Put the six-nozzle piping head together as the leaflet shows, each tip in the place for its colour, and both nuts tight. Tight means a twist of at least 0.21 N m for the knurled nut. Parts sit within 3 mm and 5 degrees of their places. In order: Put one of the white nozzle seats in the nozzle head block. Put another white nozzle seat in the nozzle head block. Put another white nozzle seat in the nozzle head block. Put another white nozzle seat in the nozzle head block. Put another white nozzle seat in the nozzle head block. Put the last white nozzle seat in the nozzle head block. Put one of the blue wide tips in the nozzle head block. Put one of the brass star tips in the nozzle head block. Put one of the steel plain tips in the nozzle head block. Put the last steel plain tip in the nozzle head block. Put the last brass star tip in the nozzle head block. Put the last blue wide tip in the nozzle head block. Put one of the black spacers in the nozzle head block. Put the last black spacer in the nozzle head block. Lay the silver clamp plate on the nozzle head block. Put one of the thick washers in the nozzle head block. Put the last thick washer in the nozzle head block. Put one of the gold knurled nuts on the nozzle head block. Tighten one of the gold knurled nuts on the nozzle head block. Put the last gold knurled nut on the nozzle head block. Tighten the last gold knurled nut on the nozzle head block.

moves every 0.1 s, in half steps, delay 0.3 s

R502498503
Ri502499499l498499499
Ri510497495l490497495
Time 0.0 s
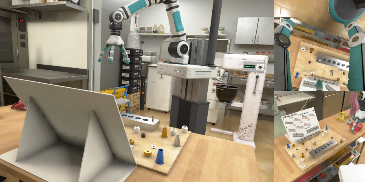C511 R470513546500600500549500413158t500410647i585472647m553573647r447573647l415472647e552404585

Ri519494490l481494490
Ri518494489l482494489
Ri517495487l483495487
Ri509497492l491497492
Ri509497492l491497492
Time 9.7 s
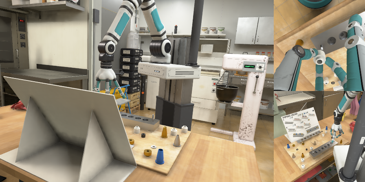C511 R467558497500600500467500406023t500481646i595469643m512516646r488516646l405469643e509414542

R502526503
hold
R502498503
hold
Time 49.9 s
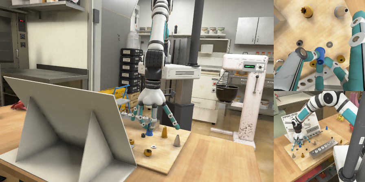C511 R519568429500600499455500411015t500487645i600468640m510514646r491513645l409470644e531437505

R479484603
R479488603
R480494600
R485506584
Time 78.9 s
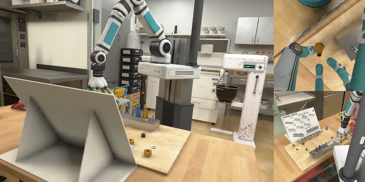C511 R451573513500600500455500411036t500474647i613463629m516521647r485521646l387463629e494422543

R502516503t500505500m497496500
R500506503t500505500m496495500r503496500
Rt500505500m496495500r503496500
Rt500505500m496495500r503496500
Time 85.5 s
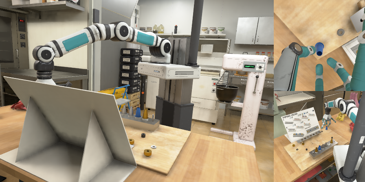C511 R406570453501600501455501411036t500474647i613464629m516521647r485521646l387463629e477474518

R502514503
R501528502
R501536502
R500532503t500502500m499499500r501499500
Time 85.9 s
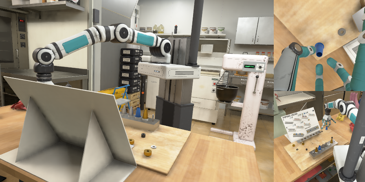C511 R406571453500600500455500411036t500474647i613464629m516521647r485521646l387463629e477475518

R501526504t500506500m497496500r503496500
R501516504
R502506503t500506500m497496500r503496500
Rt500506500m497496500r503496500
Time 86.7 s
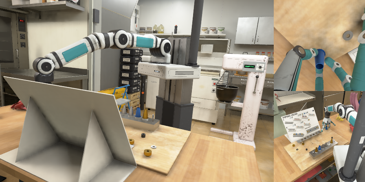C511 R406581452500600500455500411023t500482647i613464629m512517647r488516647l387463629e477483517

Rt500511493i494502505m494492494r506492494l506502505
Rt500512493i494502505l506502505
Rt500511494i494502505m494492495r506492495l506502505
R502494503i494502505l506502505
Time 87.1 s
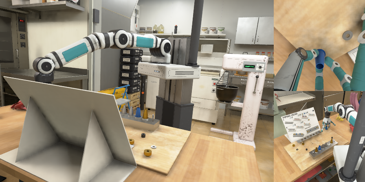C511 R406581452500600500455500411020t500484647i612464629m511515647r489515647l388464630e477483517

R505478506i494502505l506502504
R510460507i494502504l506502504
R528450514i493502504l506502504
R548452524i493502504l507502504
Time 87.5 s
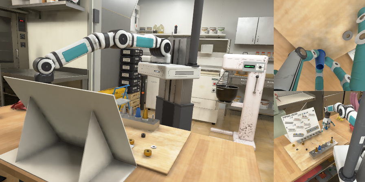C511 R406581452500600500455500411019t500485647i605466636m511515647r489515646l396466636e477482517

R563454531i493502504l507502504
R575458537i493502504l507502504
R583462541
R587468543
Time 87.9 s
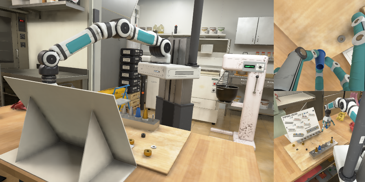C511 R412572455500600500455500411019t500485647i597469641m511515647r489515646l403469641e479465518

R588474544
R589476543
R588478541
R589482543
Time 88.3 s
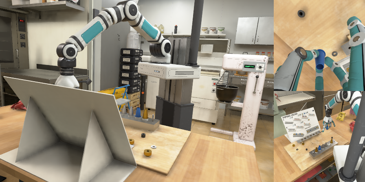C511 R429564463499600500455499411019t500485647i590471645m511515647r489515646l410470645e488443523

R589486543
R589488543
R589492543
R589496543
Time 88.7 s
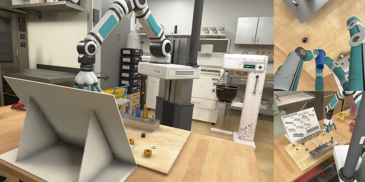C511 R449560472499600500455499411019t500485647i590471645m511515647r489515646l410471645e499428528

R587506543
R583516541
R564526532
R536532518
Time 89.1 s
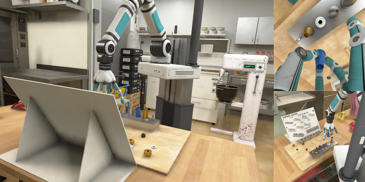C511 R468559481499600500455500411019t500485647i590471645m511515647r489515646l410471645e509418534

R513528508
hold
R501500504
hold
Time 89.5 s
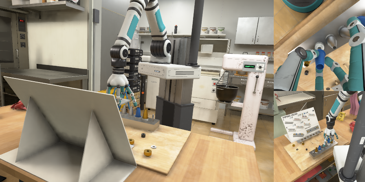C511 R482564488500600500455500411019t500485647i590471645m511515647r489515646l410471645e513416534

hold
R502504503498500501500i499500500m493493495l501501500
R502508506
R502510506498500501500
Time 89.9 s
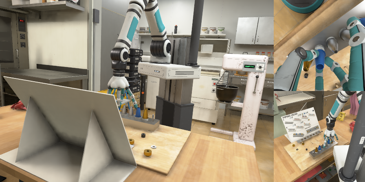C511 R482566488500600500455500411019t500485647i590471645m511515647r489515646l410471645e513417533

R501510504
R501508502
R501506502
hold
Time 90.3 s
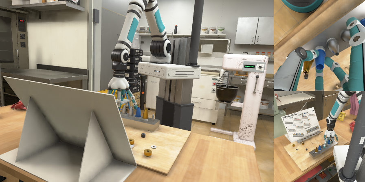C511 R483568489499600499455499411019t500485647i589471645m511515647r489515646l411471645e512418532

R501500504
hold
hold
R501498502t500508496m495494497r505494497
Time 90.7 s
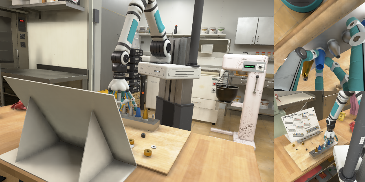C511 R483570488499600499455499411019t500485647i589471645m510515647r489515646l411471645e511419531

R501496502t500503499m498498499r502498499
Rt500499500m500501500r500501500
hold
Rt500499499m500501499r500500499
R500494503m501501499r499501499
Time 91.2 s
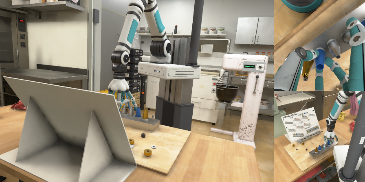C511 R483570489499600499455499411019t500484647i589471645m511515647r489515647l411471645e512419531

R500474503t500497500i502500499m502502500r498502500l498499499
R494454502t500492500i509497495m504505500r496506500l491497495
R466444498t500492500i515495491l487496493
R434448495500504500500t500498500i516495490m501500500r500501500l483494490
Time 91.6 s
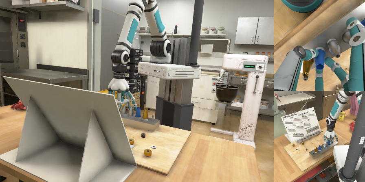C511 R483569489499600499455499411023t500482646i589471645m512517646r488517646l411471645e512418532

R410476493500506500500i514496490m499498500r502498500l486495491
R398510491502506499500i509497493l490497492
R398536491502504499500i505498495
R404548492500504500500l496499497
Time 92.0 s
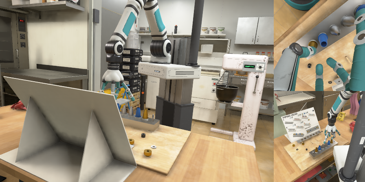C511 R472558487499600499454499411033t500476647i605466636m515520646r485521646l395466636e512415537

R416560495i501500499
R429566495500504503500i502499498
R453560497i502499498
R477548500i504499496
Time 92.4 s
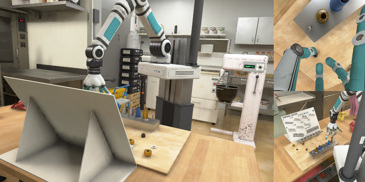C511 R451567485501600500451500413029t500477647i609464632m514518646r487518646l389464631e499425533

R494526502
hold
hold
hold
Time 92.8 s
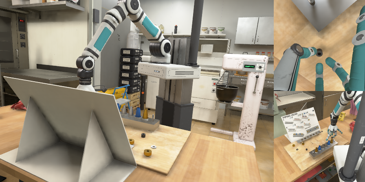C511 R442579484500600500450500414029t500477647i610464632m514518646r487518646l387464629e489437528

hold
R501506502
R501512502
R500516503
R500516503t500502500i503499497m499499500r500499500
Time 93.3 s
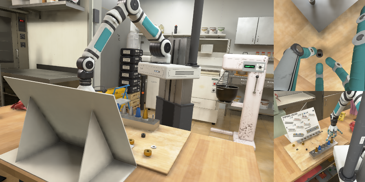C511 R442579484500600500450500414029t500477647i610464632m514518646r487518646l387464629e489437528

R501512502t500505500m497497500r502496500
R501506502t500505500m497497500
Rt500505500m497496500r503496500
R501500504t500505500m497496500r503496500
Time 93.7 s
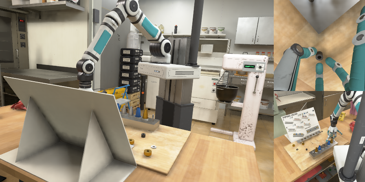C511 R441583484500600500450500414029t500478647i610464632m513518646r487518646l387464629e488440527

Rt500505500m497496500r503496500
Rt500505500m497496500r503496500
Rt500503498m499498498r501498498l501500501
Rt500507495i501500499m497495496r504496496l504501503
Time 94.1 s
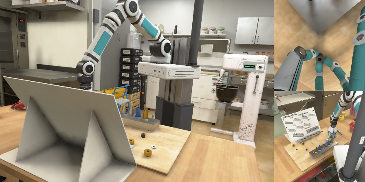C511 R442584484500600500450500414018t500484647i610464632m510514647r490514647l387464629e487440526

Rt500511493i497501502m495492494r506493494l506502505
R501496502i494502505m494492495l506502505
R502480503i494502504l506502505
R505460504i496501503r504492496l506502505
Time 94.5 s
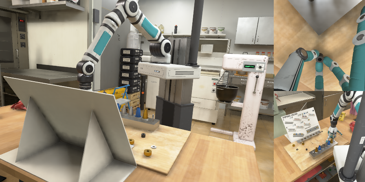C511 R442584484500600500450500414014t500486647i610464632m509513646r491513646l388464630e487440526

R516438511l506502504
R529424518500498500500l506502504
R541422525500496500500i501500499m494493495l507502504
R552428529502496499500l507502504
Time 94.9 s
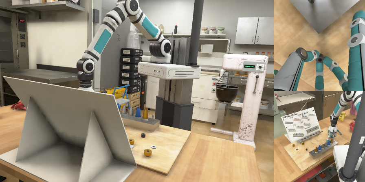C511 R442580484499600500450499414013t500487646i600468640m509512646r491512646l396466636e489437528

R560436533502494499500l507502504
R563448538499494498500
R560480537499496498500l505502503
R554514532502496499500
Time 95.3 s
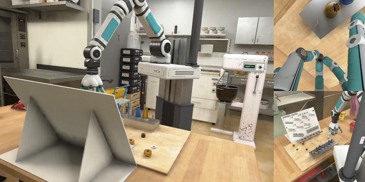C511 R450564489499600500451499413013t500487646i597469642m509512646r491512646l404469641e498424535

R534534519502496499500
R513534508m493494495r505493495
R501520504
hold
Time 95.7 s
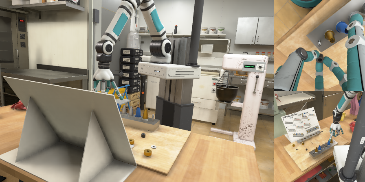C511 R463560496499600500455499411013t500487646i596469643m509512646r491512646l410471645e507416540

R501498504
R502498503
hold
R502502503
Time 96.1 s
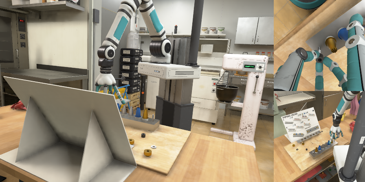C511 R465565497500600500456500410013t500487646i596469643m509512646r491512646l411471645e505418538

R501506504
R501508504
R501508504
R501506504
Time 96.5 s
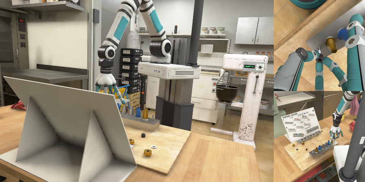C511 R465565497500600500456500410013t500487646i596469643m509512646r491512646l411471645e505418538

R501504502
hold
hold
hold
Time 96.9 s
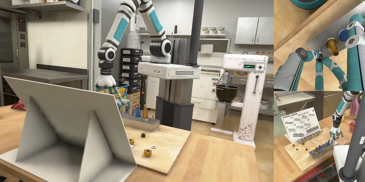C511 R465567497500600500456500410013t500487646i596469643m509512646r491512646l411471645e504419537

R501508504
R501520504
R500528503
R501528502
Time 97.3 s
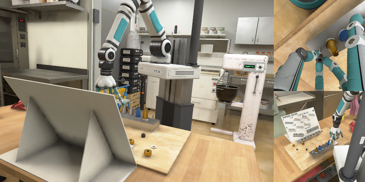C511 R465567497500600500456500410013t500487646i596469643m509512646r491512646l411471645e504419537

R501522502498500501500
R502514503
R500506503
hold
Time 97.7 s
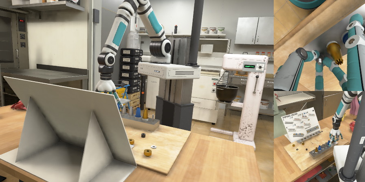C511 R465574497500600500456500410013t500487646i596469643m509512646r491512646l411471645e501422534

hold
hold
Rt500505497i502499499m497497498r503496498
R502496503t500499500i501500500m500499500r500499500
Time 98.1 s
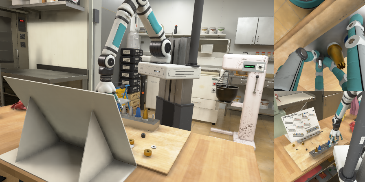C511 R465575497500600499456499410013t500487646i596469643m509512646r491512646l411471645e500424533

Rm500501500r500501500
Rm500501500r500501500
R500498503t500500499m500501499r499501499
R500494503t500499500i502499499m501501500r499501500l498499499
R501476502t500493500i505498497m503504500r497504500l494498497
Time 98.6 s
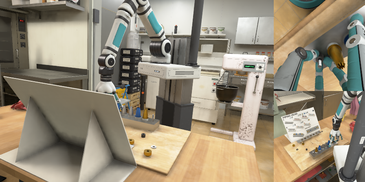C511 R465575497500600499456499410016t500485647i595469643m510513646r490513646l411471645e500423533

R504452499t500493500i510496493m504505500r497505500l487496492
R515430486i513496490m503503500r498503500l485495491
R528420471i510497492l486495490
R546436451i505498496l490496492
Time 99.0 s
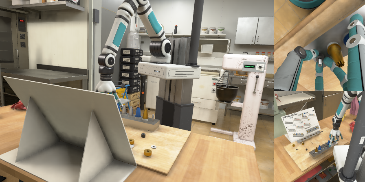C511 R465573497500600500456499410020t500483646i596469642m511515646r489515646l408471644e501422534

R561462435i504498497
R569488426
R570504423i504499497l496499496
R570516423
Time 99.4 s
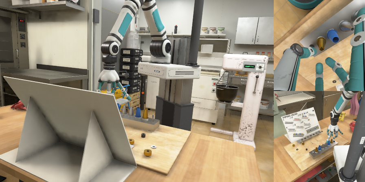C511 R471558490499600499456499410028t500478646i606466635m513518646r487518646l393465634e511415539

R569524426i504499496l496499496
R568532427i504499497
R566536428499500498500l496499496
R565540429
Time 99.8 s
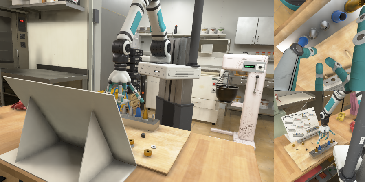C511 R486558473499600500455500410029t500478646i609465633m513518646r487518646l391464632e517417530

R564544432
R563548433
R557548440
R544540455
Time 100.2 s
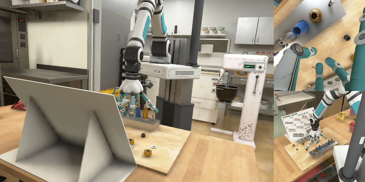C511 R501567456500600500455500410029t500478646i612464630m513518646r487518646l390464632e522425518

R528530471
R513516488
hold
hold
